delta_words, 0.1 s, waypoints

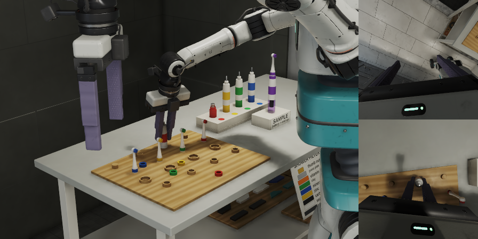R -67 723 1735, -13 96 22, 86 0 51, 24. L -135 377 954, 0 100 0, 17 0 99, 128. Base. Camera 769, -1 36 93, 100 2 0

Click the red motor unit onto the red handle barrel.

R right 7 up 34 away 8 tipaway 0 close 24 L right 0 B500500500
